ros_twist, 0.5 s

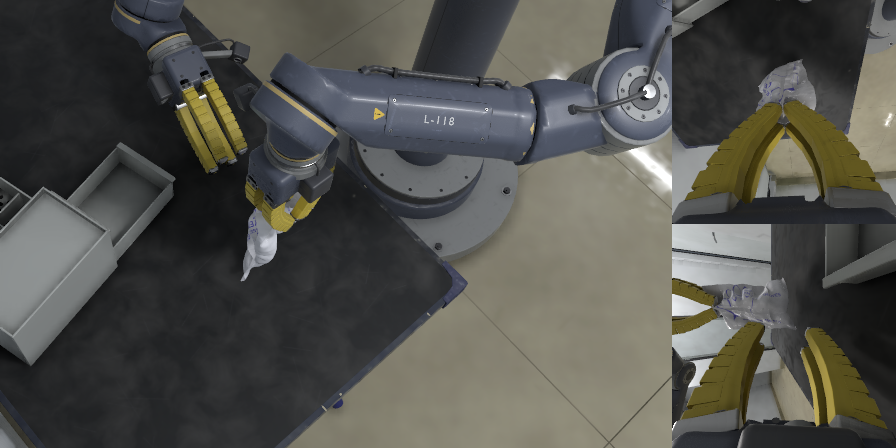R 667 13 70, 24 91 -34, -9 -33 -94, 51. L 704 152 162, 0 -1 -100, -100 9 0, 0. Camera 1103 449 1115, -40 -22 -89, -68 73 12

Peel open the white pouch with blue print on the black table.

right_twist: {linear: {x: 0.000, y: 0.000, z: 0.000}, angular: {x: 0.00, y: 0.00, z: 0.00}}
right_gripper: {position: 0.050}
left_twist: {linear: {x: 0.000, y: -0.003, z: 0.000}, angular: {x: 0.01, y: 0.00, z: 0.00}}
left_gripper: {position: 0.000}
